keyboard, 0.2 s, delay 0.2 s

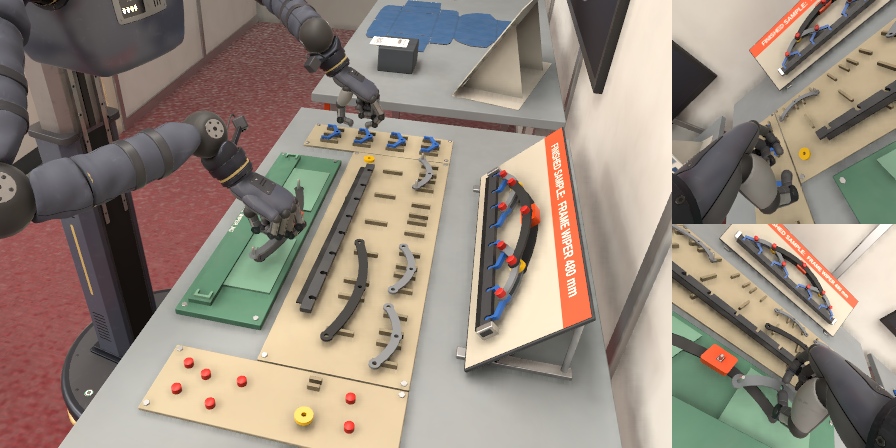R -92 612 812, 1 100 0, 97 -1 -24, 4, tips 17 33 107, 18 59 108, 6 44 63, -10 42 56, -22 42 51. L 63 588 1202, 0 100 0, -97 0 23, 13, tips 18 -27 106, 17 -67 108, 6 -43 74, -10 -40 66, -22 -39 59. Camera 658, 1 58 81, 100 -2 0

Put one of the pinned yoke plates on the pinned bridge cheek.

R> a5 f2 s2 x4
